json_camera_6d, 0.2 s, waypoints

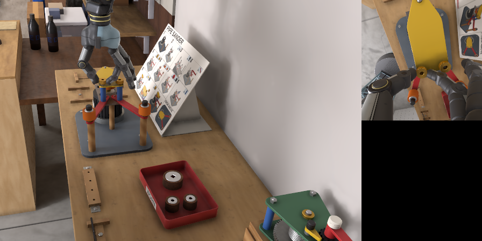R -248 -135 1230, -7 86 51, 100 4 6, 19, tips 0 -23 175, 30 94 176, 0 20 178, -30 95 177. Camera 1572, 7 -86 -51
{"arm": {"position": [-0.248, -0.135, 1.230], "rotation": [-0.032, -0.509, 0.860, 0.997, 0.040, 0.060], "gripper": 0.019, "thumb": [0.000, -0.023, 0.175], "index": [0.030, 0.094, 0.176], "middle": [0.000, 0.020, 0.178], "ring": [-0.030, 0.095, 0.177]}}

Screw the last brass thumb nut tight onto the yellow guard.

{"arm": {"position": [-0.251, -0.136, 1.232], "rotation": [0.377, -0.448, 0.811, 0.923, 0.251, -0.291], "gripper": 0.005, "thumb": [0.000, -0.007, 0.170], "index": [0.030, 0.094, 0.177], "middle": [0.000, -0.007, 0.166], "ring": [-0.030, 0.094, 0.177]}}
